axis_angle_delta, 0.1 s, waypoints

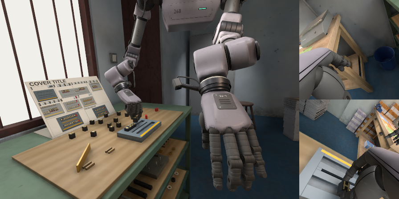R 268 -281 73, -1 0 -100, 54 84 0, 7, tips 14 30 124, 22 59 125, 5 45 63, -12 43 56, -28 40 51. L 622 -38 105, 0 0 -100, -100 0 0, 96, tips 15 12 123, 26 -105 124, 5 -106 125, -16 -106 122, -40 -102 103. Base. Camera 890 -128 292, -97 -12 -21, -12 99 -5

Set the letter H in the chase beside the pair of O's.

right position: 0.2 0.0 -1.0; rotation: 0.00 0.00 -1.00 2.8; gripper: 0.0; thumb: 0.3 1.3 -0.4; index: -0.1 -1.2 -0.4; middle: 0.0 0.0 0.0; ring: 0.0 -0.1 0.0; little: 0.0 -0.1 0.1
left position: 0.0 0.0 0.0
base: 0.0 0.0 0.0
